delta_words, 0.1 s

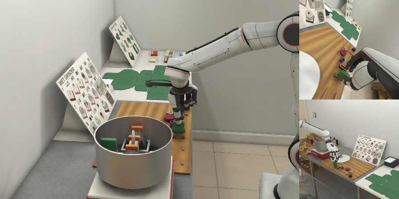R 126 657 1279, 10 99 -1, 13 0 99, 28, tips 21 42 177, 33 91 178, 9 91 178, -14 57 94, -31 56 85. Base. Camera 1541, 0 41 91, 100 -1 0

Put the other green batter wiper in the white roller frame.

R right 1 down 14 cw 1t500500500r500500500l501500500 B500500500
